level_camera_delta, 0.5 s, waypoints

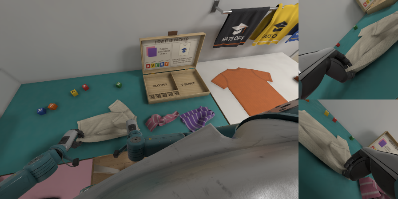R -96 616 214, -5 99 16, -23 -17 96, 10, tips 15 35 124, 21 60 125, 4 61 125. L -366 617 162, -2 98 17, 13 17 -98, 16, tips 15 -31 124, 21 -63 125, 4 -63 125. Base. Head -26 56. Camera 1425, 0 83 56, 100 0 0

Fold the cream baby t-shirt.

R506451492500500500522t500489500i500510500m500509500 L497451474500500500514t500507500i500493500m500493501 B500500500 E501500
